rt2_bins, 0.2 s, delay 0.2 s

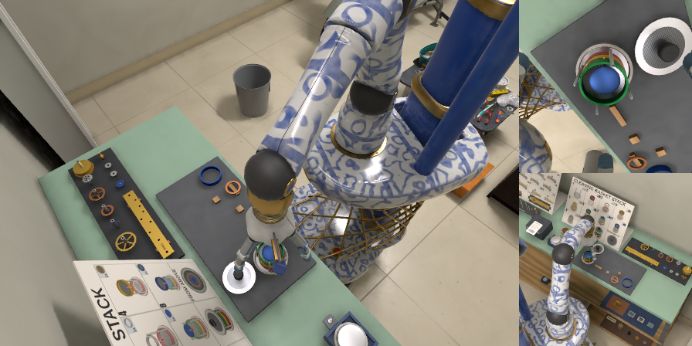R 411 275 102, 0 0 -100, 80 -60 0, 142, tips 0 -79 148, 70 40 147, -70 40 147. Camera 484 521 737, -13 -55 -83, -96 27 -3

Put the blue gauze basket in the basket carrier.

0 132 115 132 128 128 129 18 128 138 128 122 125 128 134 124 128
